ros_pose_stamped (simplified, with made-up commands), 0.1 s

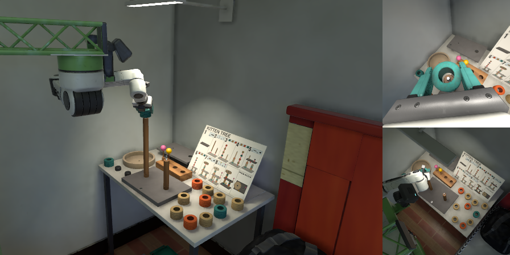R 659 433 1143, 34 69 -64, 90 -44 0, 59. Base. Camera 283 -1019 1541, 39 87 -31, 92 -40 4
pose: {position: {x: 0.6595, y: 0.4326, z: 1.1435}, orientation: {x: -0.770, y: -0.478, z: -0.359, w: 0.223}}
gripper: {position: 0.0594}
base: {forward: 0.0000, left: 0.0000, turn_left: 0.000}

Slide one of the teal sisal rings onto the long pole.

pose: {position: {x: 0.6586, y: 0.4329, z: 1.1391}, orientation: {x: -0.770, y: -0.478, z: -0.359, w: 0.223}}
gripper: {position: 0.0519}
base: {forward: 0.0001, left: 0.0002, turn_left: 0.000}
